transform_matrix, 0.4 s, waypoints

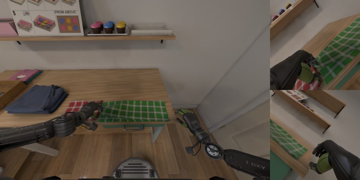R 386 -275 898, 68 20 -70, 67 20 71, 27, tips 15 25 124, 21 68 125, 4 68 125, -12 68 122, -28 70 109. L 395 227 924, 28 -5 -96, -94 19 -28, 29, tips 15 -24 125, 21 -69 126, 4 -69 126, -12 -70 122, -27 -71 109. Base. Head 0 46. Camera 102 0 1431, 70 0 -72, 0 -100 0
right matrix: -0.281 0.672 0.685 0.386 0.960 0.199 0.198 -0.275 -0.003 0.713 -0.701 0.898; gripper: 0.027; thumb: 0.015 0.025 0.124; index: 0.021 0.068 0.125; middle: 0.004 0.068 0.125; ring: -0.012 0.068 0.122; little: -0.028 0.070 0.109
left matrix: -0.199 -0.941 0.275 0.395 -0.980 0.192 -0.054 0.227 -0.002 -0.280 -0.960 0.924; gripper: 0.029; thumb: 0.015 -0.024 0.125; index: 0.021 -0.069 0.126; middle: 0.004 -0.069 0.126; ring: -0.012 -0.070 0.122; little: -0.027 -0.071 0.109
base: 0.000 0.000 0.000
head: 0.001 0.799

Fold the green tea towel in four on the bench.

right matrix: -0.281 0.672 0.685 0.382 0.960 0.199 0.197 -0.281 -0.004 0.713 -0.701 0.909; gripper: 0.028
left matrix: -0.200 -0.941 0.275 0.392 -0.980 0.192 -0.054 0.230 -0.002 -0.280 -0.960 0.943; thumb: 0.015 -0.025 0.125; little: -0.028 -0.070 0.109
